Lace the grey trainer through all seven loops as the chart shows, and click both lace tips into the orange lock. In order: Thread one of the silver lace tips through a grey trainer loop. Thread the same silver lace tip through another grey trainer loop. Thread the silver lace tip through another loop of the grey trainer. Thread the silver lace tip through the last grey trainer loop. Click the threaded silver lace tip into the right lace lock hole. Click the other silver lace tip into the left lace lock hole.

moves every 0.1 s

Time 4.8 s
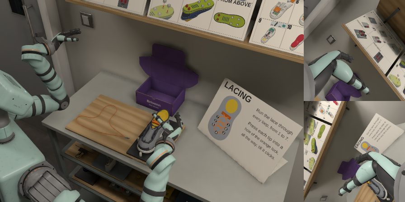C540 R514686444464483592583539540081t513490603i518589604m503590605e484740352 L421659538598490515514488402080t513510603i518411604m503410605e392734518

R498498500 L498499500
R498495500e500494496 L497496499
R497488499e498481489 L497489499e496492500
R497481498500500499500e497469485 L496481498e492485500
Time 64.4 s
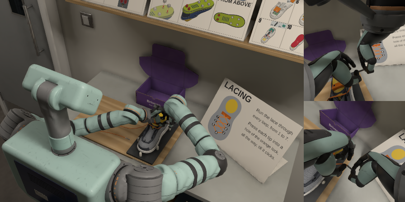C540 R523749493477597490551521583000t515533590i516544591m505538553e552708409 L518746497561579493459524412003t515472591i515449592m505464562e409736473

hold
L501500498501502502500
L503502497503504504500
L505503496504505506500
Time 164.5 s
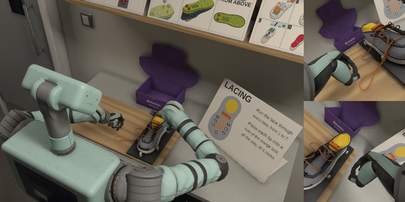C540 R520753488477597490550520584000t515533590i516543591m505537557e553709406 L462769508527596491454505411000t515465590i516456591m505464559e366728478

L501502499i500501500m500500498
L502509499499501501500t500502500i500498500m500500501
Ri500498499 L503515498498503501500t500505500i499494500m500499503
L504519498498503501500t500506500i499493500m500499504
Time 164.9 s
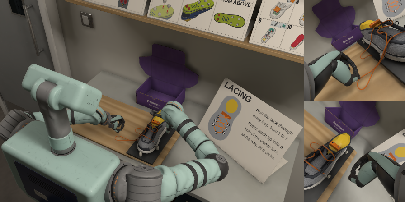C540 R520753488477597490550520584000t515533590i516543591m505537557e553709406 L463772508526596490453504412000t514467590i516455591m505463558e367729478

L504520499498502502500
L504518499499502501500
L503515499499502501500m500500501
L501511498
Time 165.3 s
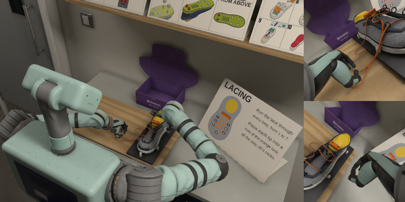C540 R520753488477597490550520584000t515533590i516543591m505537557e553709406 L465782508524596486449500414003t514472590i515449591m506463561e370731477

L500508498
L499507499m500501501
L499505499
L500503499
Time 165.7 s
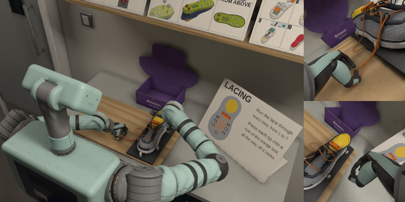C540 R520753488477597490550520584000t515533590i516543591m505537557e553709406 L465785507523596486449500414003t514472590i515449591m506463562e370733476

L500502499
hold
Lt501496499i501504499m500500499
Lt501490496i502509496m500500497
